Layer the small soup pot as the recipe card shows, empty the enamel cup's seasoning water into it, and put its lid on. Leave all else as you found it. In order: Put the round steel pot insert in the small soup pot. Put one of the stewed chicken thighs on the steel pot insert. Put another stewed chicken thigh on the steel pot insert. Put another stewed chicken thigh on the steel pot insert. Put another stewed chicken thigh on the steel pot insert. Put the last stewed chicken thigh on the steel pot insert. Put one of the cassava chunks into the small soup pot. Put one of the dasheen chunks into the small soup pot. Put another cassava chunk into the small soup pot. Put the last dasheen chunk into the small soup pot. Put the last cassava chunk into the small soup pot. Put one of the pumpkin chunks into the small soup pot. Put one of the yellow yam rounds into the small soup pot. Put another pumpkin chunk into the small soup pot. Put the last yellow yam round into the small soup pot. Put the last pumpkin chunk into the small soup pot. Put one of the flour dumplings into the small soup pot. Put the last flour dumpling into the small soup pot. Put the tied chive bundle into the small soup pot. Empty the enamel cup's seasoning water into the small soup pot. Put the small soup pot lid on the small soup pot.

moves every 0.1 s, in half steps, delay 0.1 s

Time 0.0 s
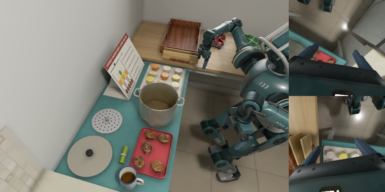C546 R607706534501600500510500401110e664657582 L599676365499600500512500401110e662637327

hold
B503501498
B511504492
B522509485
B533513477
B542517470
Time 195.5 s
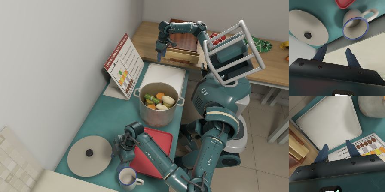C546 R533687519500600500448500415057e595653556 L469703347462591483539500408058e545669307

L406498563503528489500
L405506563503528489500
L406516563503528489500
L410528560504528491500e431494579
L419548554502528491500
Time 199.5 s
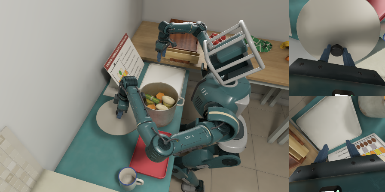C546 R533687519500600500448500415057e595653556 L478691407474597499502499400037e519655338

L588498571
L588498571e487480545
L588498571e488472552
L586498571
L586498571
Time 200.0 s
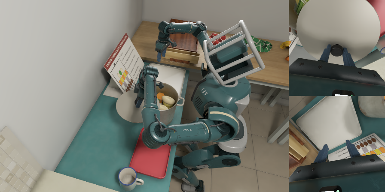C546 R533687519500600500448500415057e595653556 L501691425474597499502499400037e515650351

L586496571
L585496567
L580496562
L565496554500500502500
L547498540
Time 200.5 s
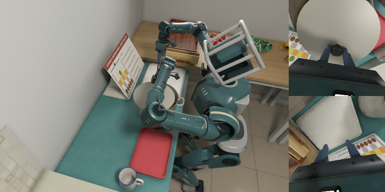C546 R533687519500600500448500415057e595653556 L522691442474597499502499400037e514644370

L531500525
L516508513
L505516505
L500520500
L500518500
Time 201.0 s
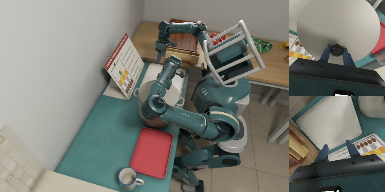C546 R533687519500600500448500415057e595653556 L526695445474597499502500400037e514645375

L502512500
L502506500
L500502500
hold
hold
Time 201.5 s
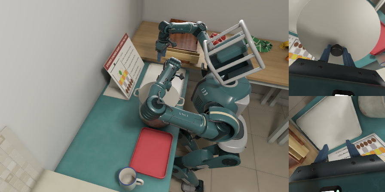C546 R533687519500600500448500415057e595653556 L526697445474596499502500400037e513646375

L500496500
hold
hold
hold
L500500500500500500523
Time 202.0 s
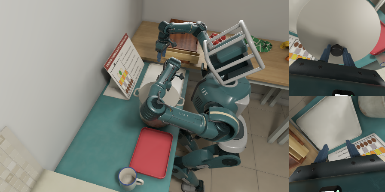C546 R533687519500600500448500415057e595653556 L526696445474597499502500400037e513646375

hold
hold
hold
hold
hold
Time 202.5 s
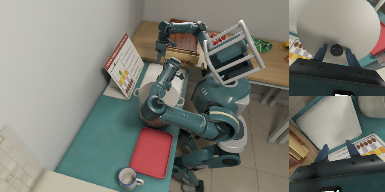C546 R533687519500600500448500415057e595653556 L526696445474597499502500400060e513646375

hold
L500498500
L500490500
L500470500
L499448496
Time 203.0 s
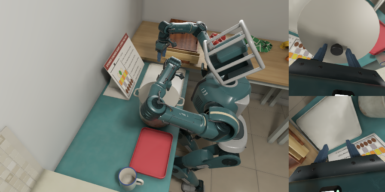C546 R533687519500600500448500415057e595653556 L526694445474597499501500400060e514645375

L497426486e518460481
L492422469e527446460
L485436442e524460432
L479462417e526474407
L474484404e525494393
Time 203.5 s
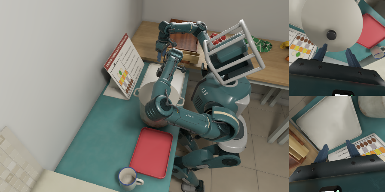C546 R533687519500600500448500415057e595653556 L523678434474596500501500400060e520635362

L475494401e521514394
L477500401500500498500e520530400
L475502401e525534403
L476500403
L478500411
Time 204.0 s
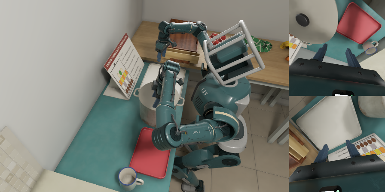C546 R533687519500600500448500415057e595653556 L517677408474597500501500400060e526642335

L482500428
L488500452
L494500477
hold
hold
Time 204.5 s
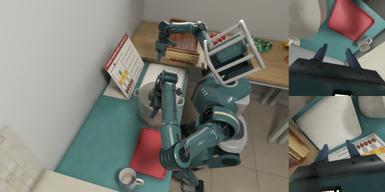C546 R533687519500600500448500415057e595653556 L514677397474597500501500400060e531647325

hold
hold
hold
hold
hold
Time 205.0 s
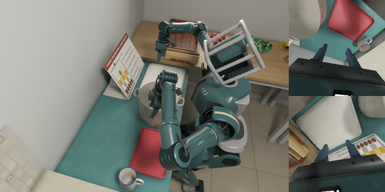C546 R533687519500600500448500415057e595653556 L514677397474597499501500400060e531647325

hold
hold
hold
hold
hold
